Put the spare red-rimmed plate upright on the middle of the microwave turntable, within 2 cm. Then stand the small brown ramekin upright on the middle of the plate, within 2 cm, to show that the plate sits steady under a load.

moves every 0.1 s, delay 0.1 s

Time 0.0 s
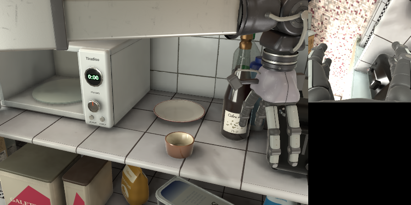C524 R557580384500600500490500599126t518426647i518574647m482574647r482426647e533519379

hold
R499500502500501499500t500506500i500494500m500494500r500506500
R496500506501502498500t500512500i500489500m500489500r500511500
R492500513501503496500t500511500i500489500m500489500r500511500
R488499521502504494500t500509499i500490499m500490499r500511499
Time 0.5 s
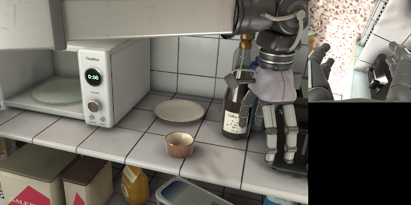C524 R556580386502600501492499600114t518435647i518565647m482565647r482435647e531519379

R484499529504506491500t500506500i500489500m500489500r500511500
R480497535506508489500t500505500i500489500m500489500r500511500
R477495541508509489500t500506500i500488500m500488500r500512500
R476494543509510490500t500507500i500489500m500489500r500511500
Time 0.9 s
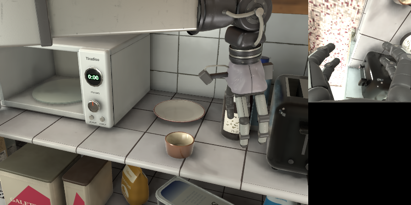C524 R549579399516599506501493600093t518443647i518552647m482552647r482448647e518519387

R475493544511510490500t500508500i500489500m500489500r500511500
R475492542512509491500t500508500i500488500m500488500r500512500
R475491542513508493500t500508500i500488500m500488500r500512500
R476490543514508494500t500509500i500488500m500488500r500512500
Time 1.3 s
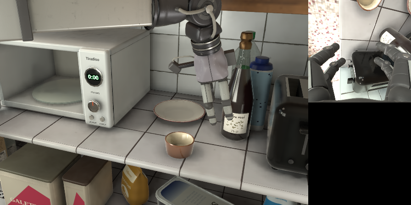C524 R539576418531593518513477596070t518453647i518539647m482539647r482462647e499519397

R476489542515508495500t500509500i500488500m500488500r500512500
R475487542516507496500t500511500i500488500m500488500r500512500
R475487540516506497500t500512500i500494500m500494500r500506500
R475486540516506499500t500512500i500495500m500495500r500505500
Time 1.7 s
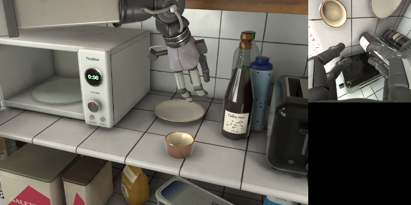C524 R528571436540585534521455587044t518465647i518525647m482525647r482475647e483519404

R475486540517506500500t500512500
R476485539517505501500t500509497i500483495m500483495r500516495
R477485537517505501500t500502500i500499500m500499500r500501500
R478484537517504502500t500501500
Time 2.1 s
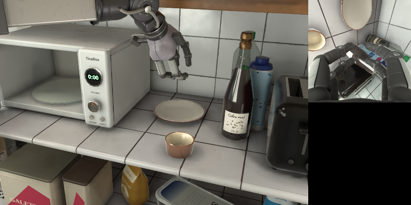C524 R518565454543575550528436571020t518479645i518515645m482515645r482485645e471519410

R480486532514503503500i500507502m500507502
R484488526512503503500
R489491519509502503500
R493494512506501502500
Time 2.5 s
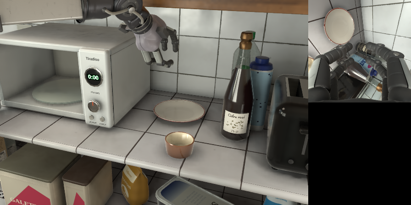C524 R510559467543565562535424556026t518479646i518521647m482521647r482479647e463519415

R496496506503500501500
hold
hold
R501500500500500500500
hold
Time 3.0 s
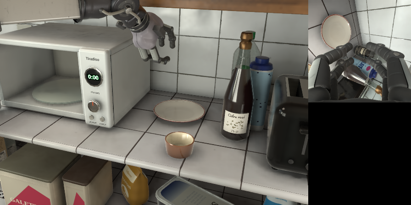C524 R508558469543563564536423552026t518479646i518521647m482521647r482479647e461519416

R500501500
R500505500e500505500
R500511500e500512500
R500517500e500518499
R500522500e500520500
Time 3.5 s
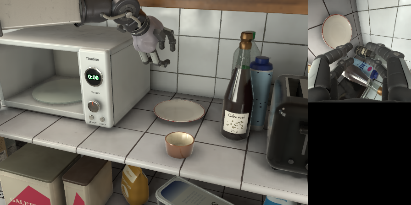C524 R509561469543563564536423552026t518479646i518521647m482521647r482479647e461521417

R500527500e501523501
R500529500e502523502
R500527500e501522501
R500527500e501522501
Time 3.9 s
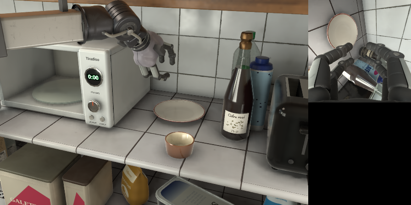C524 R509571469542565563537424553026t518479646i518521647m482521647r482479647e462530417

R500525500e500522500
R500525500e500522500
R500526500e500522501
R500526500e500522501
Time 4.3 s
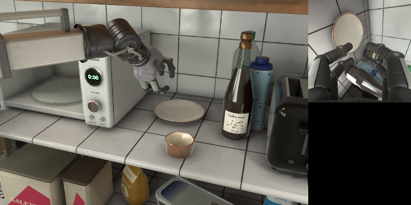C524 R509581469542565563537424553026t518479646i518521647m482521647r482479647e462540417

R500525500e500522500
R500525500e500522500
R500525500e500522500
R500526500e500523500
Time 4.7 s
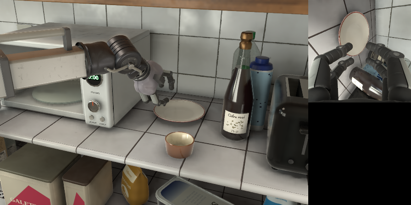C524 R509591469542565563537424553026t518479646i518521647m482521647r482479647e462550417

R500526500e500523500
R500525500e500522500
R500526500e500522500
R500524500e500522500
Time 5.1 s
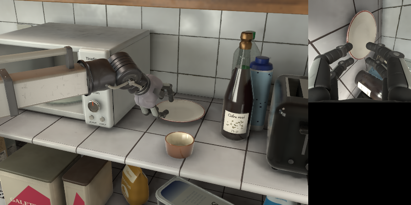C524 R509601469542565564537424553026t518479646i518521647m482521647r482479647e462560417

R500520500e499522498
R500514500e499517498
R500507500e499508499
hold
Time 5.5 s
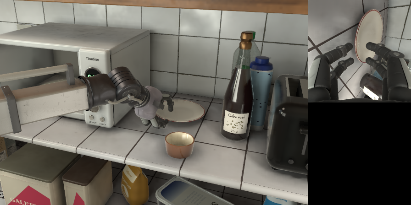C524 R509609469543563564536423552026t518479646i518521647m482521647r482479647e461570416

hold
R501502502499500501500
R502504505498500501500
R504506509497501502500
R505507511496502502500
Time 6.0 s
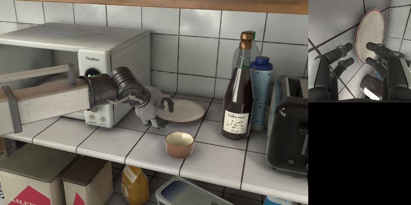C524 R509610470542565563537424553026t518479646i518521647m482521647r482479647e462570418

R505507509496501502500
R503505506497501502500
hold
R500501501499500500500
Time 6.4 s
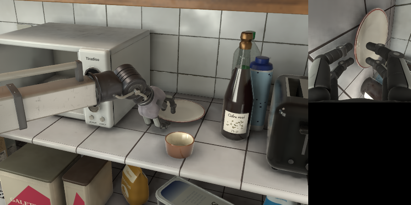C524 R511612474541569559540428556026t518479646i518521647m482521647r482479647e465570424

hold
R500500500
hold
R501501500
R501502501499500501500
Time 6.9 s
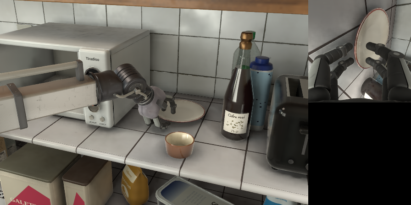C524 R511613474541570559540428557026t518479646i518521647m482521647r482479647e465570424

R501503501498500501500
R500503501498500501500
R500503501499500501500
R501502501499500501500
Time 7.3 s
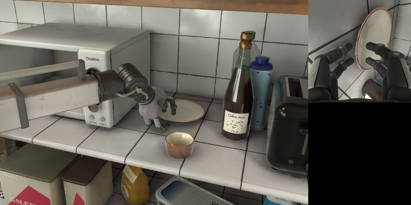C524 R511614474540571557541430558026t518479646i518521647m482521647r482479647e466570425

R501503501499500501500
R501503501498500501500
R500500500500500500500
Rt500499501
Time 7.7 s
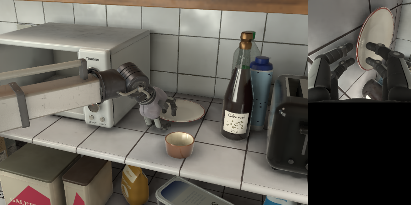C524 R511615475539573555542432560025t518480646i518521647m482521647r482481646e467570426

Rr500497500
Rt500498501
Rr500497501
hold
Rr500496501
R501499501501500499500
R502498503
R503498505
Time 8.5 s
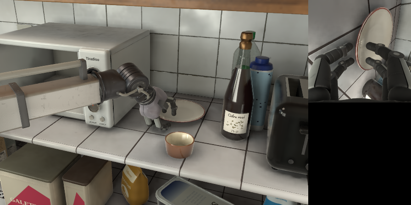C524 R511614475540572556542431559026t518479647i518521647m482521647r482479647e466570426

R504499507501500500500
R505499507t500501500
R505499506
R503500504r500501500
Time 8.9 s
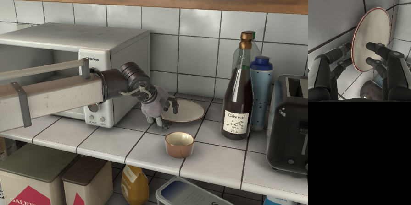C524 R513614477540571557541430558027t518478647i518521647m482521647r482477647e468570428

R501500503
Rt500505500i500495500m500495500r500505500
Rt500506500r500506500
Rt500501500i500495500m500495500r500506500
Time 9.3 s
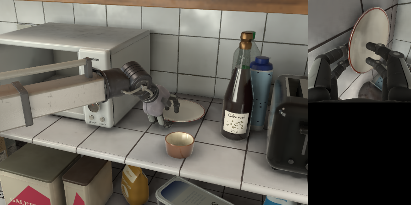C524 R514614479540571557541430558025t518479647i518520647m482520647r482478647e469570429

Ri500495500m500495500r500506500
Rt500498499i500495500m500495500r500501499
Ri500495500m500495500r500501499
Ri500495500m500495500
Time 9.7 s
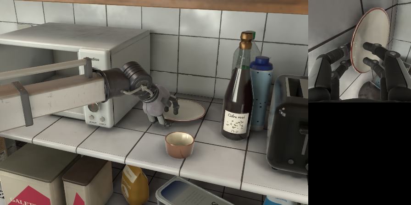C524 R514614479540571557541430558017t518481647i518514647m482514647r482483648e469570429

Ri500495500m500495500
Ri500495500m500495500
Ri500494500m500494500
Rt500510497i500486493m500486493r500516494
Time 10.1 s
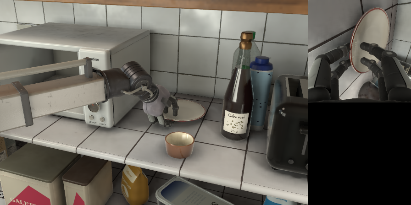C524 R514614479540571557541430558012t518480646i518508647m482508647r482482647e469570429

Rt500520492i500475484m500475484r500530486
Rt500515494i500481488m500481488r500524489
Rt500515493i500480487m500479487r500526487
Rt500518491i500475483m500475483r500531483
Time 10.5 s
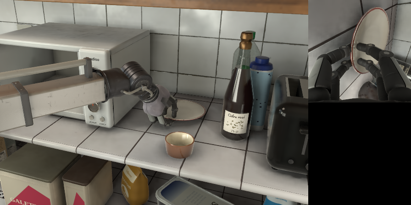C524 R514614479540571557541430558000t518486645i518501644m482502644r482486646e469570429

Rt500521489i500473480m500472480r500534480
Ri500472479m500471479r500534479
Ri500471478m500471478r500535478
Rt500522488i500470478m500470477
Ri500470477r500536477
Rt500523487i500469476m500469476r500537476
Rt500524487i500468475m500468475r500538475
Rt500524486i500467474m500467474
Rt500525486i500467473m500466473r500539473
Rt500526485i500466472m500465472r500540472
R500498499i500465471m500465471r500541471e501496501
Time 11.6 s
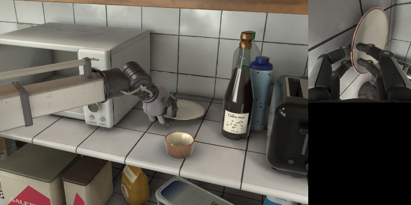C524 R514613479541571558541429558000t519486645i518501644m482502644r482487645e468570429

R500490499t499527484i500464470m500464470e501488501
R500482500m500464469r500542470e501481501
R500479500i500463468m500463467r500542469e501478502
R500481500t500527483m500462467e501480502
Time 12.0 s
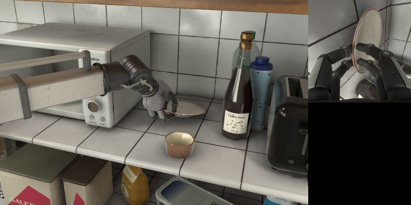C524 R514608478541571558541429558000t518487644i518501643m482501643r482488645e468565429

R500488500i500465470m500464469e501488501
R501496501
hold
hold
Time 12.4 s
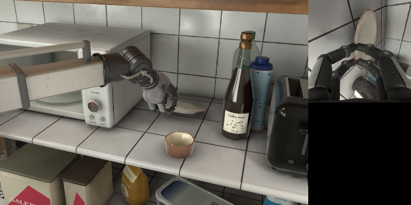C524 R514604479540571557541430558000t519488643i518500643m482500643r482488645e469560429

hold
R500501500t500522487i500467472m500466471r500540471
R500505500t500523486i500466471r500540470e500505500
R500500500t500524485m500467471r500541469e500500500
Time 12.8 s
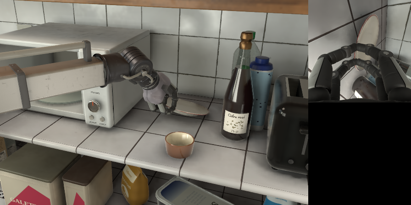C524 R514604479540571557541430558000t519490643i518499642m482498642r482489645e469560429

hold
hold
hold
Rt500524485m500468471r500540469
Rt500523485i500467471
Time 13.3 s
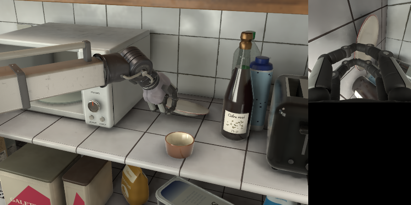C524 R514604479540572557541430558000t519490643i518499642m482498642r482489645e469560429

Rt500519488i500472477m500473477r500535475
Rt500490504i500510505m500512505r500493502
Rt500493503i500509505m500513505
Rt500493503m500513505r500493502
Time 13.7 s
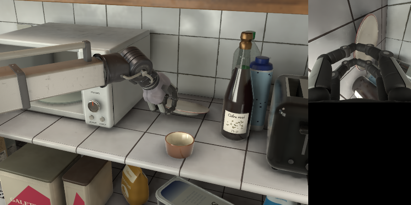C524 R514604479540571557541430558000t519486644i518501643m482501642r482487645e469560429

Rt500498501i500504502r500495501
Ri500500501m500505501
Rt500501500r500498500
Rt500499500i500499499m500500499r500501499
Rt500513494i500479487m500478489r500522490
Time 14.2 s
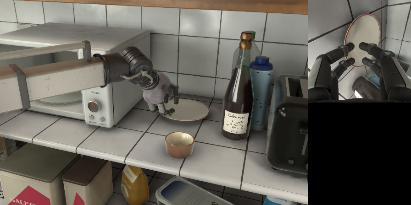C524 R514604479540571557541430558008t519483646i518507647m482512646r482481647e469560429

Rt500526486i500464472m500462475r500539477
Rt500530482i500461466m500459468r500542470
Rt500523486i500470475m500470477r500531479
Rt499517491i500478484m500478485r500523486
Rt499510494i500486491m500487491r500515492
Rt500503498i500495497m500496497r500505497
Rt500496501i500504502m500505502r500496502
Rt500494502i500508504m500508503r500491503
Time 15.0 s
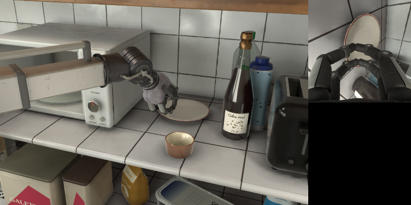C524 R514604479540571557541430558000t518487643i518497641m482502641r482491642e469560429

hold
Rt500506497i500493496m500493496r500507496
Rt500522490i500473481m500473483r500529484
Rt500531481i500462466m500461469r500541470
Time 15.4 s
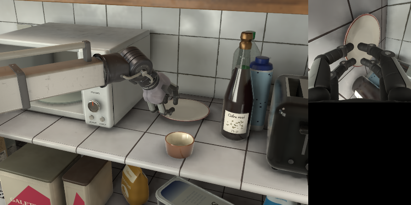C524 R514604479540571557541430558004t518483644i518503644m482508643r482486644e469560429

Rt500523487i500471476m500471479r500530480
Rt500515492i500479485m500480487r500522488
Rt500509495i500488492m500488493r500513493
Rt500502499i500496498m500497499r500504499
Rt500495502i500506503m500506503r500494503
Rt500492502i500509504m500510504r500490503
hold
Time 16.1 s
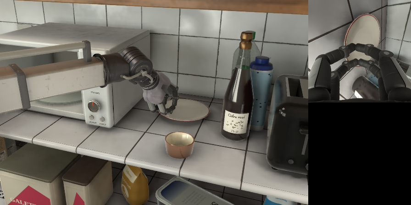C524 R514604479540571557541430558000t518486643i518499641m482503641r482490643e469560429

Rt500506498i500493497m500493497r500508497
Rt500522490i500473482m500472483r500529484
Rt500532481i500461466m500460468r500542470
Rt500525484i500468471m500468473r500533475
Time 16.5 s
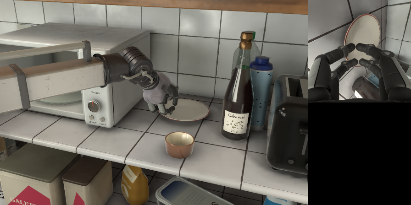C524 R514604479540571557541430558000t518487643i518498641m482502641r482491642e469560429

Rt500518490i500476482m500476483r500525484
Rt500512494i500484489m500484490r500517491
Rt500505497i500492495m500493496r500508496
Rt500498501i500501501m500502501r500499501
Rt500491503i500511505m500511505r500489504
hold
Rt500503499i500498499m500497499r500503499
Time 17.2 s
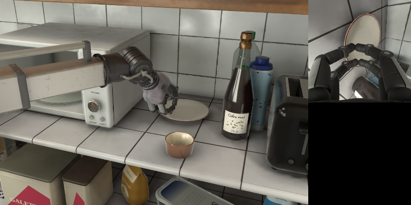C524 R514604479540571557541430558000t518484643i518500641m482505641r482489642e469560429

Rt500521491i500475484m500474485r500527486
Rt500532482i500461467m500460469r500542471
Ri500468473m500468474r500533476
Rt500518490i500476482m500476483r500525484
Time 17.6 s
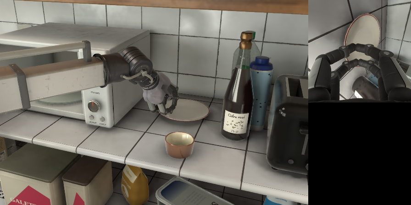C524 R514604479540571557541430558000t518488642i518497640m482501640r482492641e469560429

Rt500511494i500485490m500485490r500517491
Rt500505498i500493496m500493496r500508496
Rt500498501i500502501m500502501r500499501
Rt500491503i500511506m500511505r500489504
hold
Rt500498501i500503502m500503502r500497502
Rt500517493i500479487m500479488r500521489
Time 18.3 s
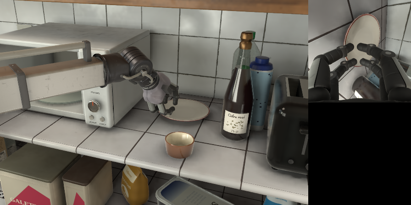C524 R514604479540571557541430558009t518480645i518505644m482510644r482484644e469560429

Rt500530484i500463471m500462473r500539475
Rt500529483i500465469m500464471r500537473
Rt500521488i500474479m500474481r500528482
Rt500514493i500482488m500482489r500520489
